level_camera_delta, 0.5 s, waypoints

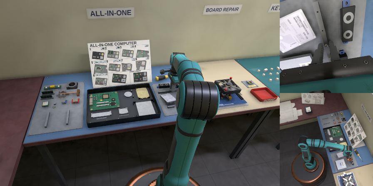R 245 758 936, 0 100 0, -21 0 98, 18. Camera 786, 2 65 76, 100 -3 0

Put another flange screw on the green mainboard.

R500501500500500500494
